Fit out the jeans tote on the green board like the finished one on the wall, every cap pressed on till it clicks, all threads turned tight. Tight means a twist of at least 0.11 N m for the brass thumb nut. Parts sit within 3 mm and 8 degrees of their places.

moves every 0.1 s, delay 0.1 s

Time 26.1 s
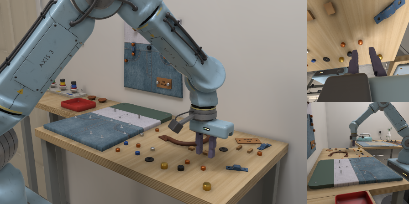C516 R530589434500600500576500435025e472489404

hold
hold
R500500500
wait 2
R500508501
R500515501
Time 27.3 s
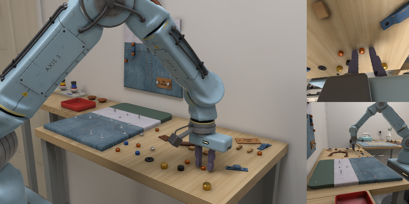C516 R530598434500600500576500435025e476493405

hold
hold
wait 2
R500500500500500500475
hold
hold
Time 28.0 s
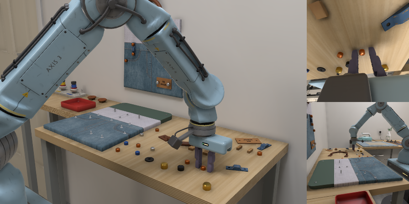C516 R530599434500600500576500435021e477493405

hold
hold
hold
R500494500
R500485500
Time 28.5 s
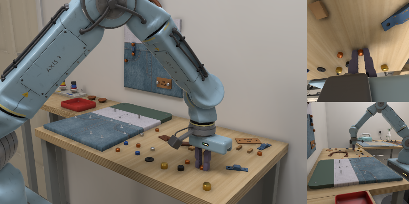C516 R530599434500600500576500435013e477493405

R495477505
R487472513
R477476523
R468488532
R464498536
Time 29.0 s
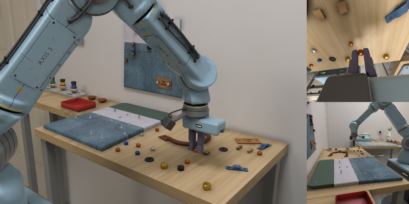C516 R525587440500600500576499434013e469487407

R463500537
R462500537e487494516
R461500539
R462500537
R462500538
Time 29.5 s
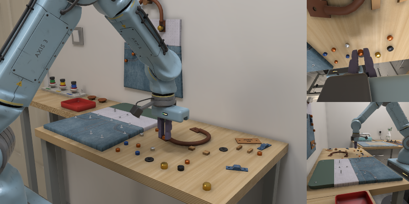C516 R504587460500600500576500435013e460483417

R462500538
R463500538
R464500536
R466500534
R473504527
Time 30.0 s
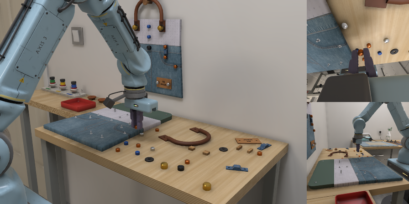C516 R484587481500600500576500434013e453481429

R484510515
R493511507
hold
hold
R500500500
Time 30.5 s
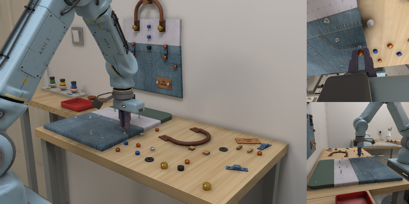C516 R475590490500600500576500435013e451483435

hold
hold
hold
R499504500
R498507500
R499508500
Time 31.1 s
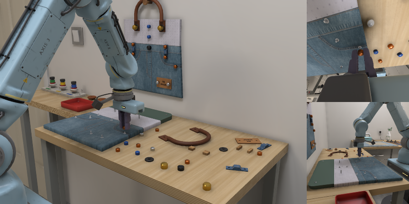C516 R475592490500600500576500435013e452483435

R500506500
R500506500
R500506500
R500507500
R500508500
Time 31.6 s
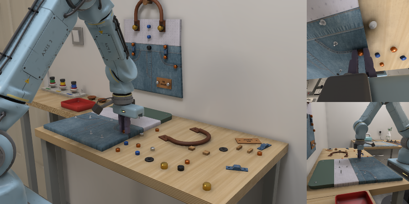C516 R475595490500600500576500435013e453485437

R500510500
R500513500
hold
hold
R499507499
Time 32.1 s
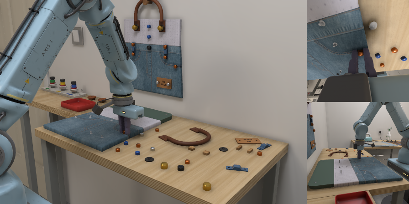C516 R475595490500600500576500434013e453485438

R499502499500500500510
R499501499500500500509
Re504501498
hold
hold
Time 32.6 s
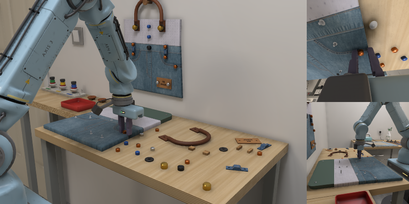C516 R475595490500600500576500434022e453485437

hold
R499496501
R499489501
R500481500
R503478496500500500503
R511484483
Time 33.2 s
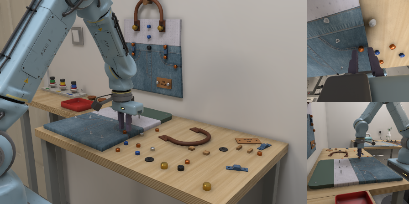C516 R475591490501600500576500435022e452483435

R519494470
R523502465
R522509467
R516516476
R508521488
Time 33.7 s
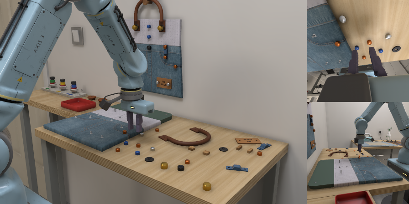C516 R484588475500600500576500434025e453480425

R502520496
R500516499
R500512500
R500509500
R500504500
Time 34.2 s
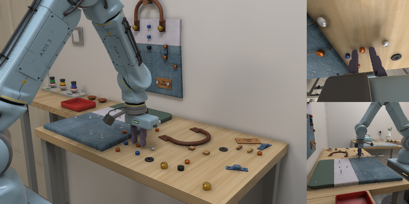C516 R486598472500600500576500434025e458484428

hold
hold
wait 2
R500500500500500500475
hold
hold
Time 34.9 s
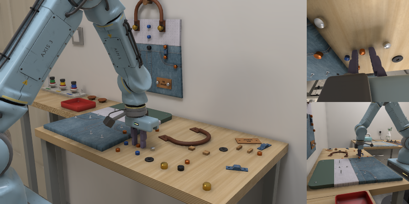C516 R486599472500600500576500434021e458484428

hold
hold
hold
R500496500
R500487500
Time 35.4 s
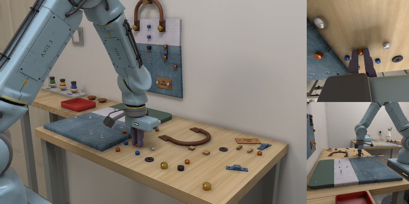C516 R486599472500600500576500434012e458484428

R496478504
R488472511
R479476521
R470488530
R465497536
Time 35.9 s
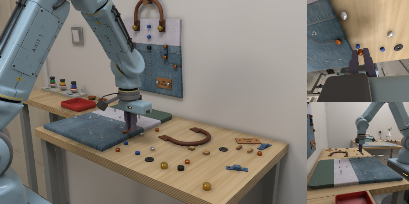C516 R480587479501600500575500434012e451480427

R462500537
R463500536e493505521
R463500536
R463500537
R462501537
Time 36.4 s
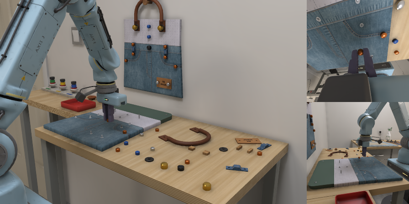C516 R459587499501600500576500434012e445481438

R463501536
R463500536
R463500537
R463500537
R464500535
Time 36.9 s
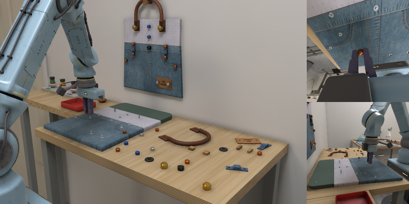C516 R438587520501600500576500434012e438486452

R467500531
R475504525
R485510515
R493510507
hold
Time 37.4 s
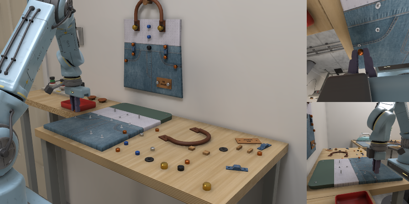C516 R425590533501600500575500434012e431494465

R500501500
hold
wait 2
R500503500
R500507499e505503502
R500508499
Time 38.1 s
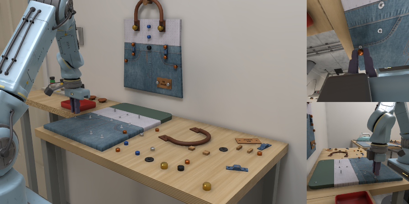C516 R425591533501600500576500434012e431494465

R501507500
R500506500
R500506500
R500506500
R500508500
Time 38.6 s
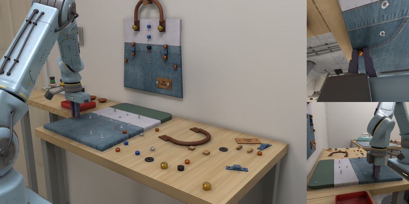C516 R425594533501600500576500434012e433496467

R500512500
R500515500
hold
hold
R500508500
R500503500500500501510
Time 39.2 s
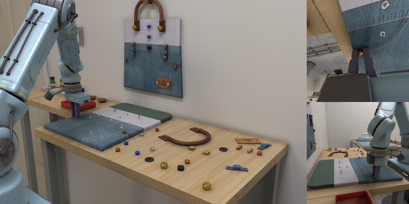C516 R425595533501600501576500435013e432496467

R500501500500500501500
hold
hold
hold
hold
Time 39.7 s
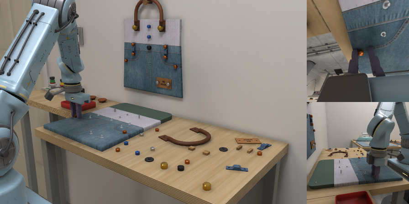C516 R425595533500600500576500435023e433496467

R499494500
R499488500500500500507
R501480499
R506476494
R518482481
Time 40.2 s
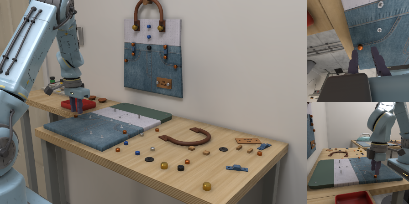C516 R425589532500600500576500434030e432494465

R529493469
R535500463
R536500461
R537500460
R536501461
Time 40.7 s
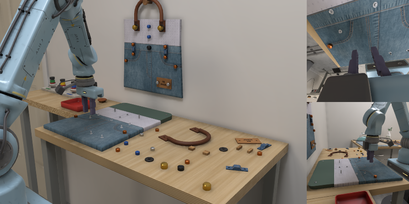C516 R442585514500600501576500435030e437485451

R536501462
R536501461e513492473
R537501460
R537501461
R536500462
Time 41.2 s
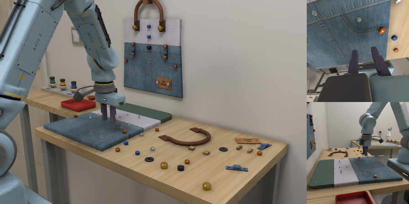C516 R462586492500600501576500435030e444480436

R536500462
R537501461
R536501461
R536501461
R537501461
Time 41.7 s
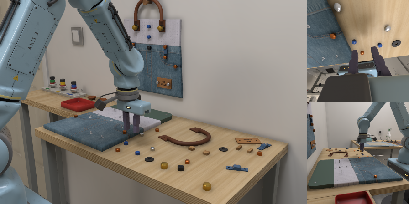C516 R482586471500600501576500435030e449478423

R537501461
R536501461
R536501461e514504479
R537501461e515506479
R536502463e515507481
